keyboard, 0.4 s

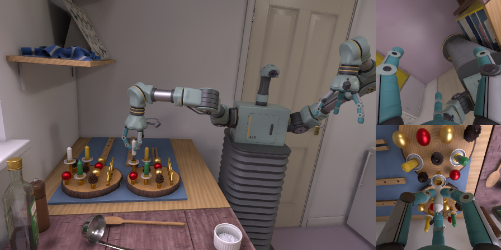R -205 379 941, -7 100 1, -41 -2 -91, 12, tips 0 -14 145, 12 6 146, -12 7 146. L 586 150 859, 0 100 0, -100 0 1, 142, tips 0 82 147, 71 -41 147, -71 -41 147. Base. Camera 568, 2 27 96, 100 -8 0

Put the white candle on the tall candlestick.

R> f17 w1 x11
